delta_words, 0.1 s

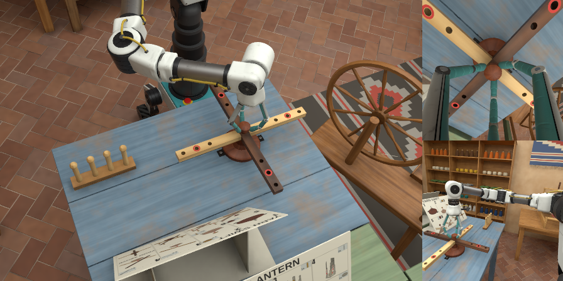R 159 1075 784, 0 100 0, 79 0 61, 31, tips 0 -21 198, 21 8 199, -17 14 199. Base. Camera 1187, 4 83 56, 100 -5 0

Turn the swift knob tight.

R right 1 up 2 away 2 cw 30 close 14t500523492i462491485m529476485 B500500500
